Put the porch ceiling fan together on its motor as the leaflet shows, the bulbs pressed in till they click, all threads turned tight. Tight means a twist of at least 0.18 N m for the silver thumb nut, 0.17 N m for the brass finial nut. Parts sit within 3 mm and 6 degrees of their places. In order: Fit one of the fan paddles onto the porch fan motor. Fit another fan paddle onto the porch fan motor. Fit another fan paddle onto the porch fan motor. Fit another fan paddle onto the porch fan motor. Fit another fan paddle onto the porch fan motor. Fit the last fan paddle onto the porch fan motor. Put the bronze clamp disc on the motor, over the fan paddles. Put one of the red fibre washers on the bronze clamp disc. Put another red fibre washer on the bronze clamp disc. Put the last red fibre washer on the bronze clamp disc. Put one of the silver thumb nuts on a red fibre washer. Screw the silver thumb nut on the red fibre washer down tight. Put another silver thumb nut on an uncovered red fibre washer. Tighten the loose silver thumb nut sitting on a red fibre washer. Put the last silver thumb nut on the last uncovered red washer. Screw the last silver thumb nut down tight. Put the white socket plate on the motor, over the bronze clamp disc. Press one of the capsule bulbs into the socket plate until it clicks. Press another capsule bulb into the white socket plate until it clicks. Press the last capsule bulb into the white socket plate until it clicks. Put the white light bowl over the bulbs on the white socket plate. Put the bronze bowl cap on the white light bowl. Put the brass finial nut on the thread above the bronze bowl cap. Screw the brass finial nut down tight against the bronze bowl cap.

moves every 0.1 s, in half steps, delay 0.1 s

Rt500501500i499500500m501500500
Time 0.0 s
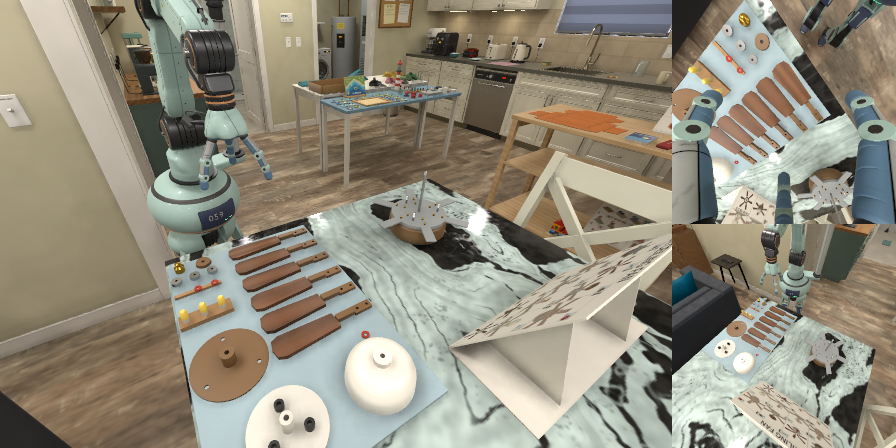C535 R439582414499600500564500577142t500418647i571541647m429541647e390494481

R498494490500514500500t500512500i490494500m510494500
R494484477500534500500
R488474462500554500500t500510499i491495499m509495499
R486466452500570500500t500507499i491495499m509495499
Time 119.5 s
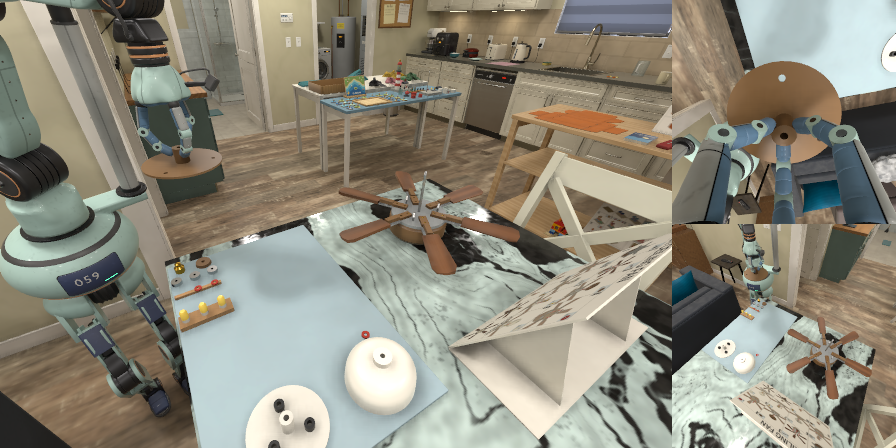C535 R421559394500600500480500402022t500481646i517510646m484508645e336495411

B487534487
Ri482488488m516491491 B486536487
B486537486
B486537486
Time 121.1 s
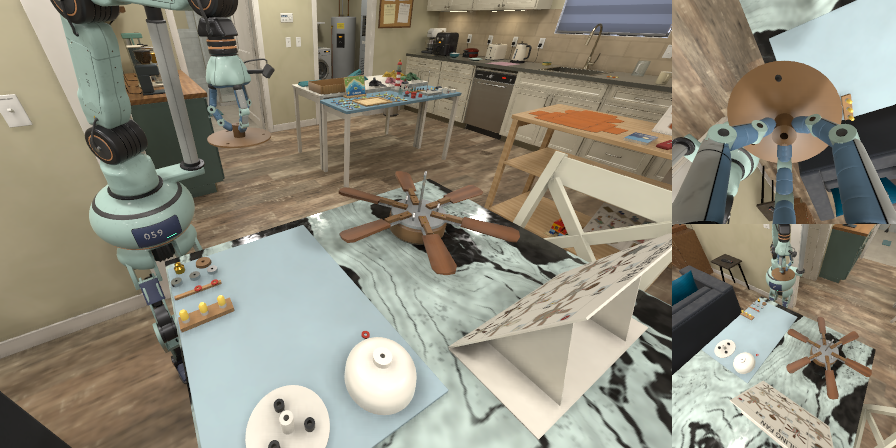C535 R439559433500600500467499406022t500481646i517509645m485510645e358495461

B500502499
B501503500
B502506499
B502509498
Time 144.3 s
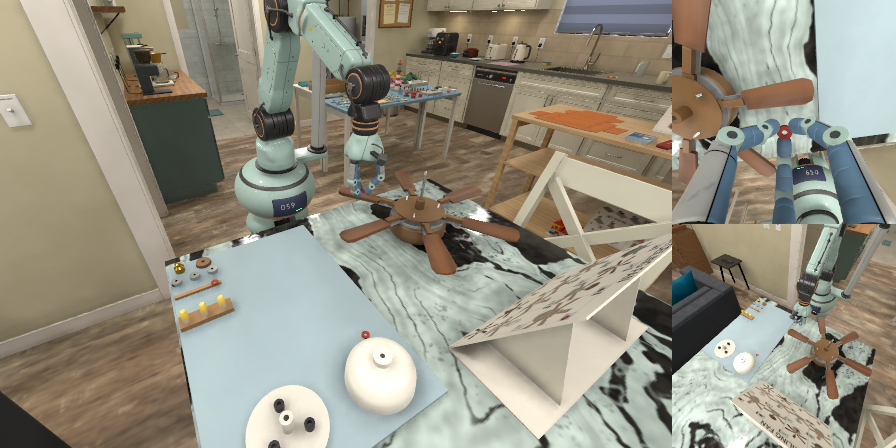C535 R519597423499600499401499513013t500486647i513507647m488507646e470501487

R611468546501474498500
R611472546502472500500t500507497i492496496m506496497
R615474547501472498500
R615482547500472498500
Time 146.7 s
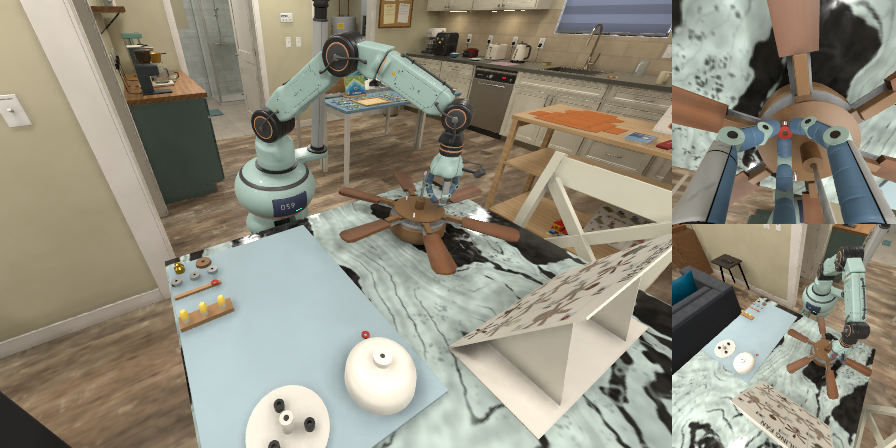C535 R578621447500600500407500464013t500486647i514507647m488508646e507526484

R500510500i492496496m505496498
R500510500
hold
hold
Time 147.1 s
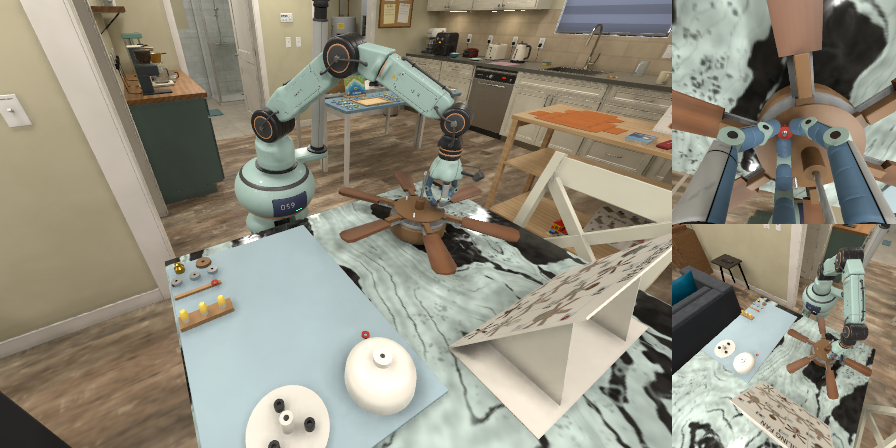C535 R578623447500600500407500464013t500487647i513508647m487507647e507527484

Ri493494496m507497497
hold
Rt500505498i494496498m505498498
Rt500502499i498499499m502499499
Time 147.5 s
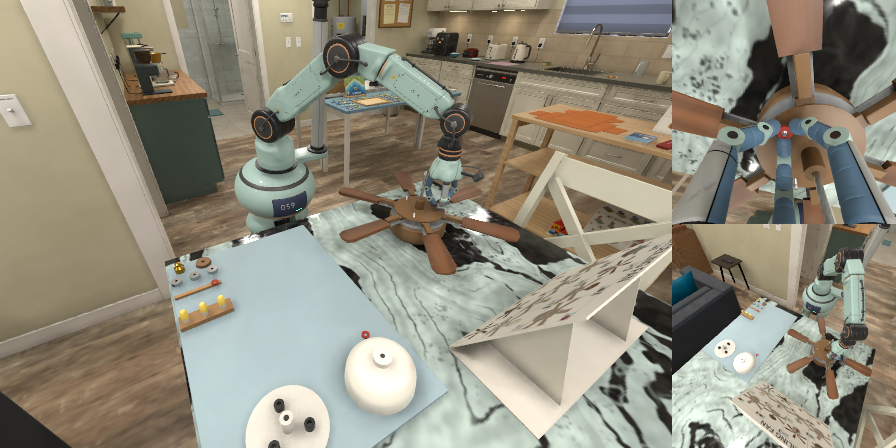C535 R578623447500600500407500464013t500487647i513508647m488507647e507527484

Rt500499500i501501500m499500500
Rt500497500i502502499m497501500
Rt500495500i504502500m496502500
Ri503502500
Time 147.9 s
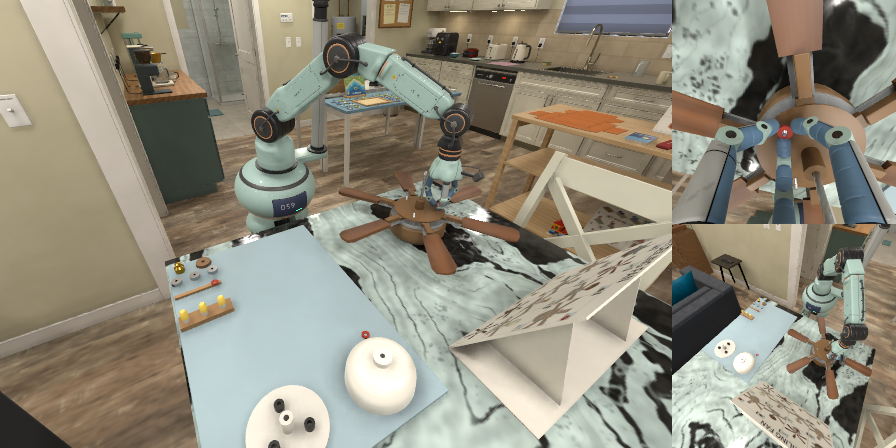C535 R578623447500600500407500464017t500484647i515509647m486508647e507527484

Ri501500500
hold
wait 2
R500490500t500494500i505503500m495503500
R500474500
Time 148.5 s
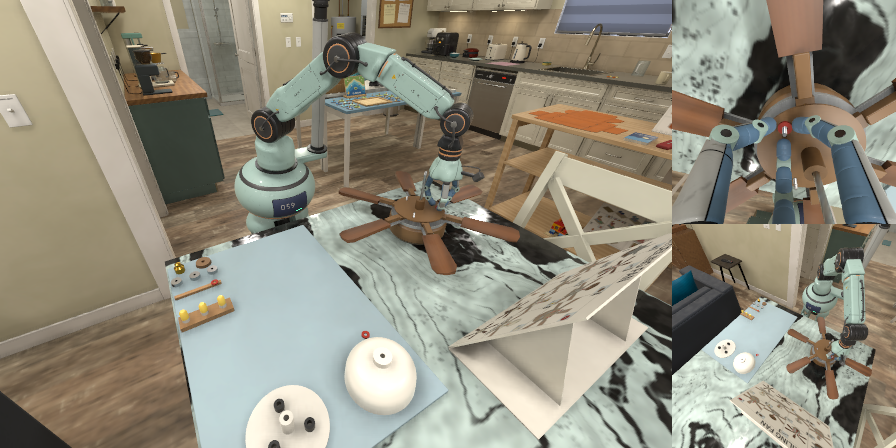C535 R578623447500600500407500464022t500481647i517510647m483509647e507527484

R500446500
R500424500i502501500
R500412500
R498406500
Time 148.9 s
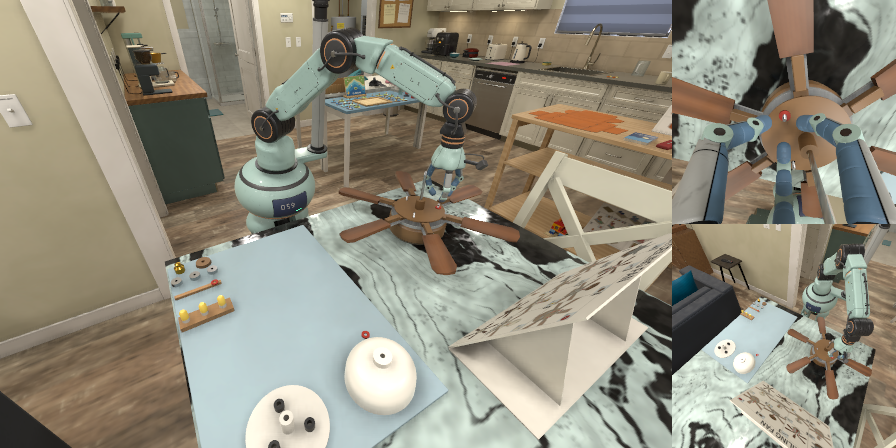C535 R578613447500600500407500464033t500475647i521513647m478512647e505524485

R491404498
R479410491500504500500
R447432478500514502500
R415456466500522502500
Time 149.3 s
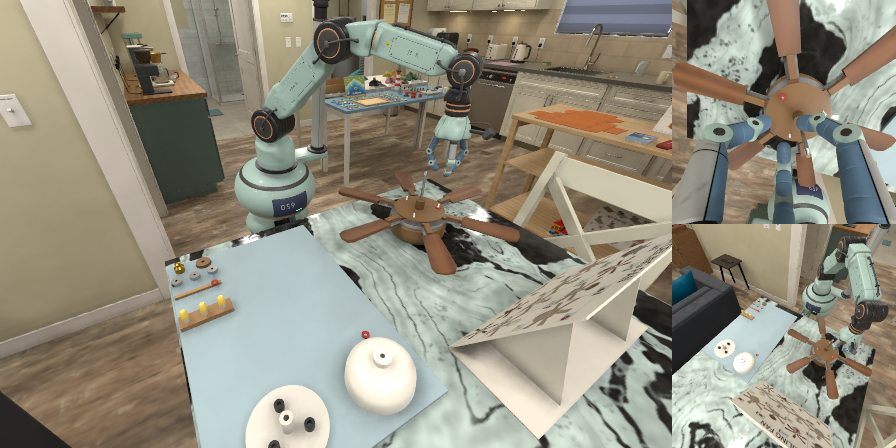C535 R576592446501600500406500466034t500475647i521513647m478512647e500518487

R396482456502528500500
R387500454502530500500
R387512454500530502500
R389516454499528502500
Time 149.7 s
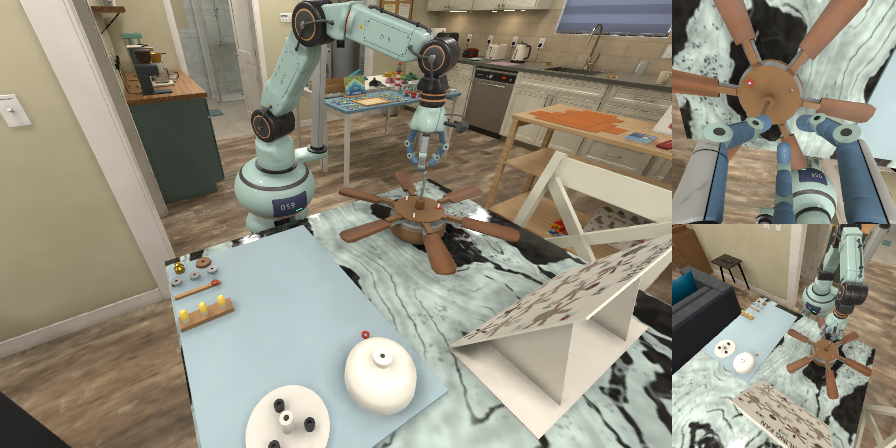C535 R555587437501600500401501485034t500475647i521513647m478512647e485508487

R390522456499528502500
R390526456500528502500
R390528456500528500500
R390528456498528500500
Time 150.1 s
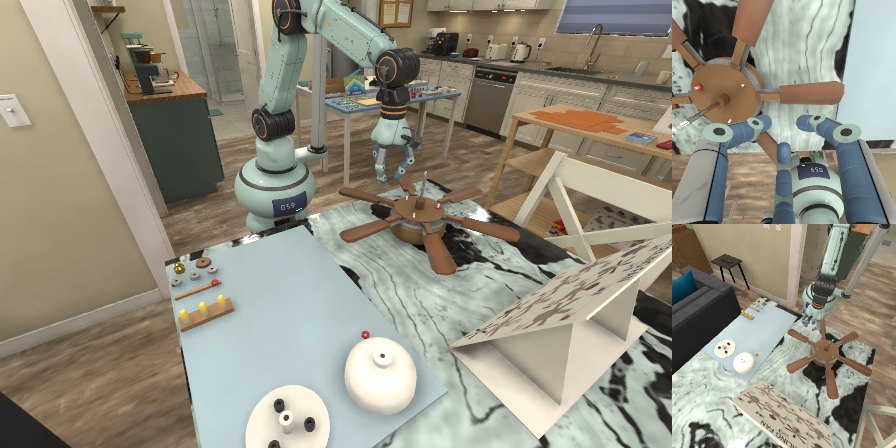C535 R530592428500600500400500507034t500475647i521513647m478512647e473502488

R390528456499528502500
R390530456500528502500
R392528455500528502500
R392528455499528502500
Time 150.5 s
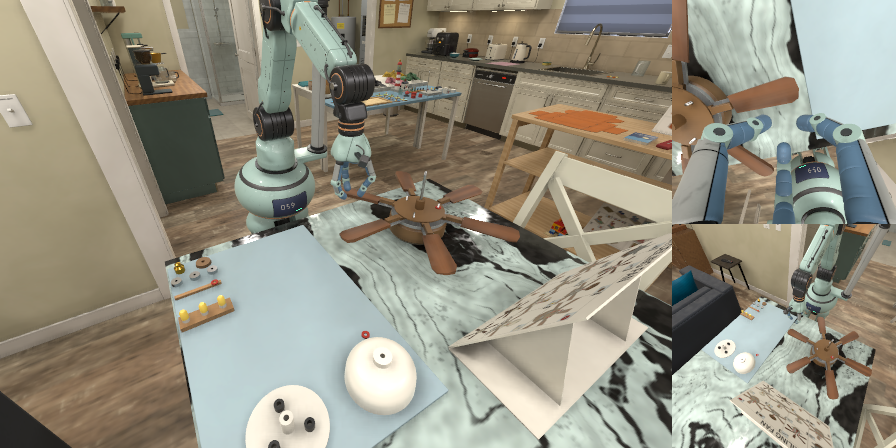C535 R505598418501600501404501528034t500475647i521513647m478512647e465500486

R390530456499528502500
R392530457499528502500
R392530455500528502500
R390528456500528502500
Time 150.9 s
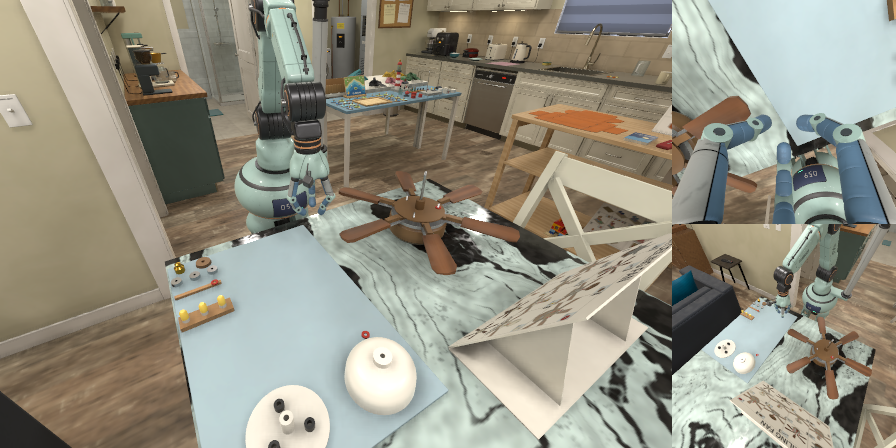C535 R481605409500600500412500548034t500475647i521513647m478512647e459501482

R388530456498528500500
R390530456498528500500
R392528455499528502500
R392530455499528502500
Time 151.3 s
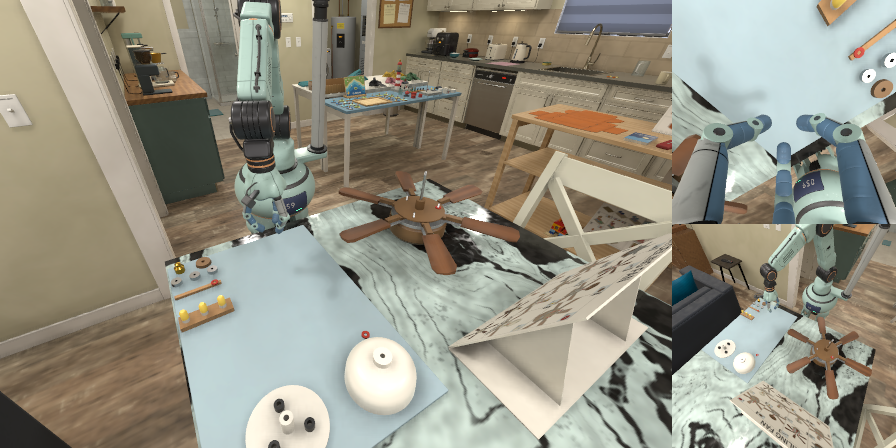C535 R457611399501600500425501566034t500475647i521513647m478512647e452504474

R390532456500528502500
R392532457500526502500
R404542463499524502500
R424554470499520502500
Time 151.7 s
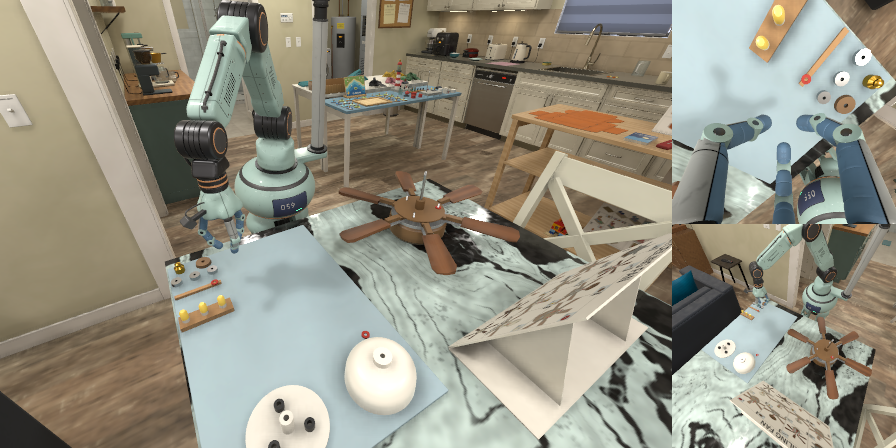C535 R433618390501600501440500580034t500475647i521513647m478512647e443511463

R456556482498512500500
R486550493
R500530498
hold
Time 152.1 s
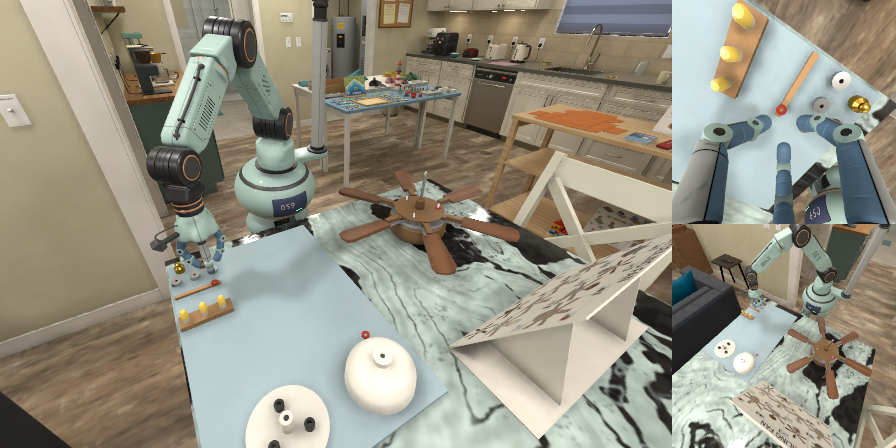C535 R422629386501600500449500586034t500475647i521513647m478512647e438519456

hold
hold
R500520500
R500542502
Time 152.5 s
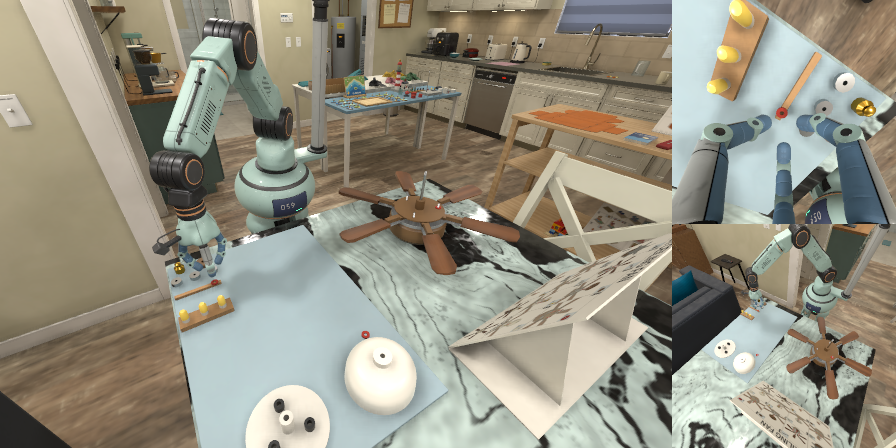C535 R422630386500600500449500586034t500475647i521513647m478512647e438519455

R500548500
R500540500
R500532502
R502522500
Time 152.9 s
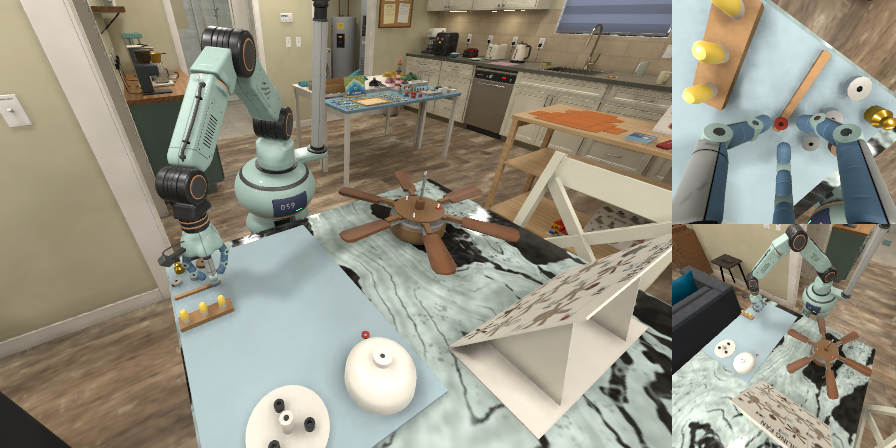C535 R422640386500600500448500586034t500475647i521513647m478512647e437523452

R500512500
R500504500
hold
Rm500500499
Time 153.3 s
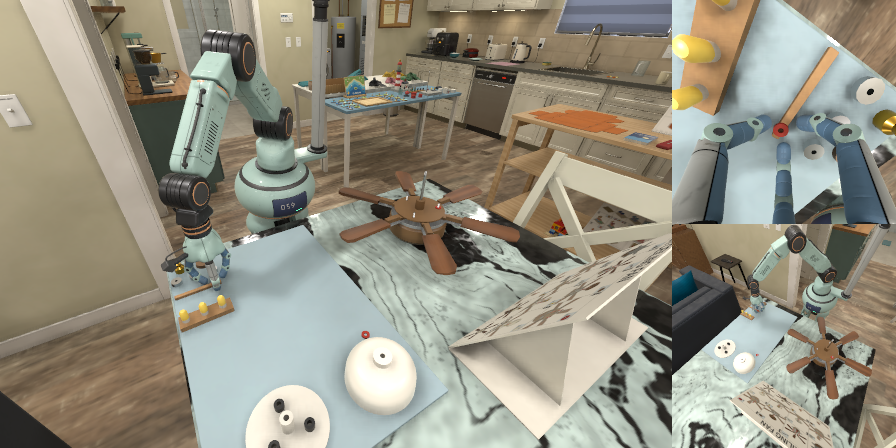C535 R422642386500600500449500586034t500475647i521513647m478512647e437524451

Rt500506500i496497500m505498500
hold
Rt500506500i496497500m504498500
Rt500506500i495497500m505497500
Rt500506500i495497500m505497500
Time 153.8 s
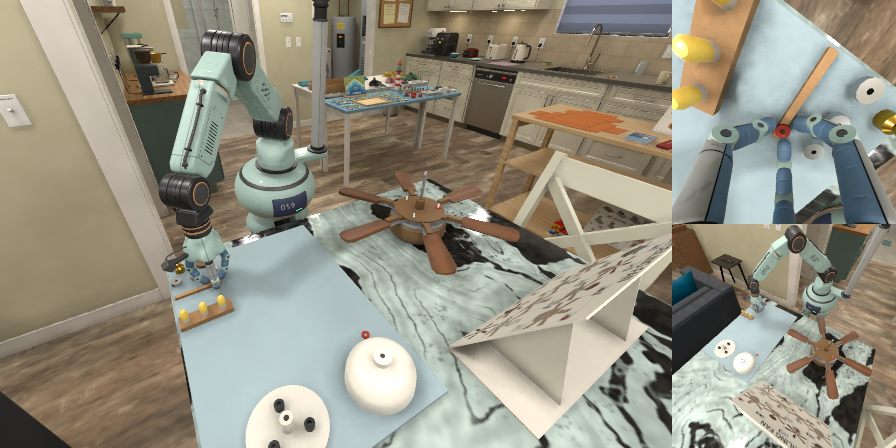C535 R422642386500600500449500586023t500481647i518510647m483510647e437524451

Rt500506500
Rt500501499i495497500m505497500
Ri495497500m501499500
Rt500502499i498499499m501499499
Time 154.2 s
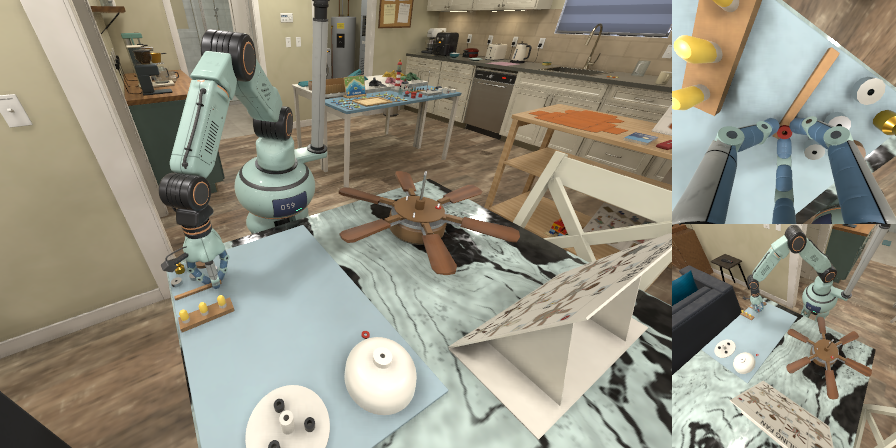C535 R422642386500600500448500586015t500484647i514508647m487508647e437524451

Rt500508498i495498497m505497497
Rt500510497i493497496m508496496
Ri493496496
Rm508495496
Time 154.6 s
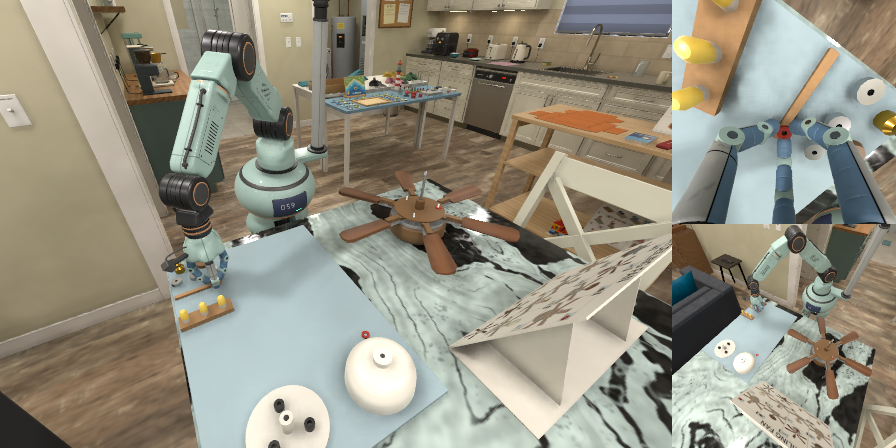C535 R422642386500600500448500586013t500486647i513508647m487508647e437524451

Rt500507497i493495496m507495496
hold
R498500500
R498490500
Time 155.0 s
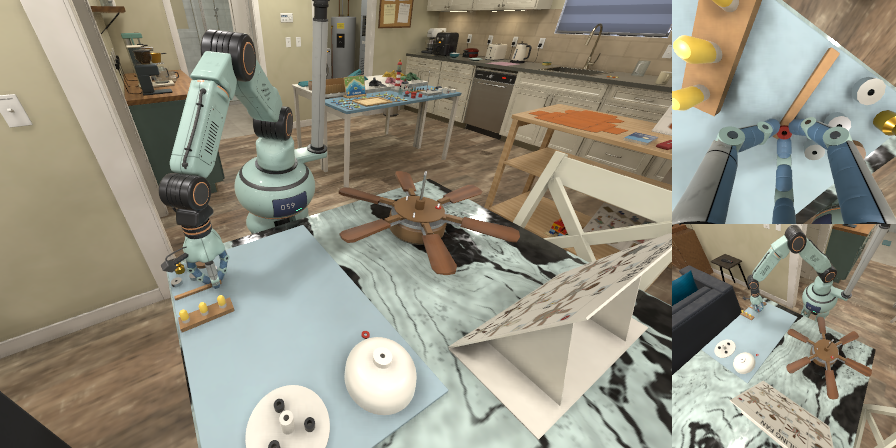C535 R422642386500600500448501586013t500486647i513508647m488507646e437524451

R500476502
R512450507500494502500
R527430516500484502500
R557432529500468500500
